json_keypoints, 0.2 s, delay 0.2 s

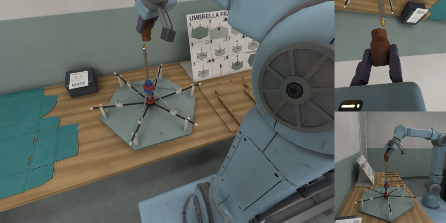R 481 74 1088, 50 26 -83, -46 89 0, 31. Base. Camera 14 159 1267, 63 -22 -75, -33 -95 0
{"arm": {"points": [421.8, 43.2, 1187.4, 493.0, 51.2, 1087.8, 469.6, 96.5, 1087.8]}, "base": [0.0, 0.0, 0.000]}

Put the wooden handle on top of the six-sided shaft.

{"arm": {"points": [421.4, 48.3, 1184.9, 486.6, 73.2, 1086.8, 476.8, 90.6, 1086.8]}, "base": [0.0, -0.2, 0.000]}
